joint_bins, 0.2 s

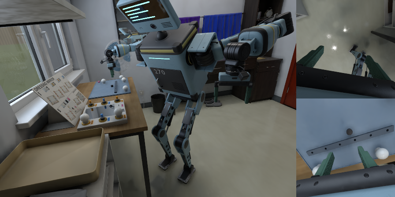R joints 111 137 -88 115 -87 85 18, 122 -645 133, -2 -1 -100, -64 -77 2, 63. L joints 82 124 -56 141 -76 76 -134, 237 460 172, -1 0 -100, 41 -91 -1, 110. Torso joints 365. Base. Camera 927 646 474, -64 -66 -39, -69 72 -9

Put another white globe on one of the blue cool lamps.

130 136 124 103 130 128 88 147 128 128 128 128 128 128 128 255 128 128 128 128
